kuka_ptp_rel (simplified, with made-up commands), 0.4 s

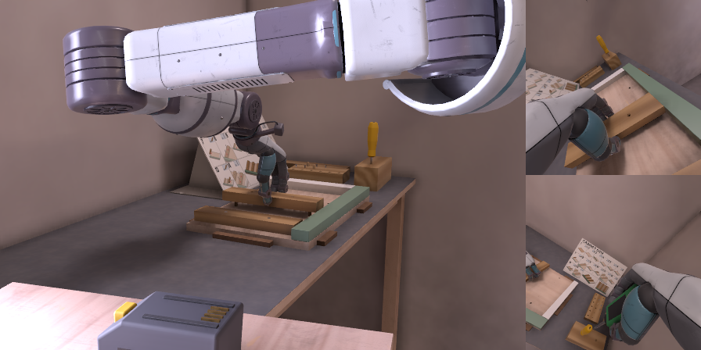R joints 146 66 -104 94 105 -69 0, 731 -388 1314, -1 1 -100, 88 47 0, 35, tips 6 27 151, 30 78 153, 9 87 155. L joints 102 49 -97 111 76 -41 4, 656 64 909, 1 -1 -100, -48 87 -1, 44, tips 22 -44 151, 30 -108 155, 6 -109 154. Torso joints 483. Base. Camera -450 855 1259, 80 -56 -21, -57 -82 0

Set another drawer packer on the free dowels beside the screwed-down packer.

R: PTP_REL {A1 -0.04, A2 -0.05, A3 -0.01, A4 -0.09, A5 0.02, A6 0.02, A7 -0.04}
R: GRIP(20.4)
L: PTP_REL {A1 -0.35, A2 -0.11, A3 -0.05, A4 -0.29, A5 -0.18, A6 0.23, A7 -0.14}
L: GRIP(29.0)
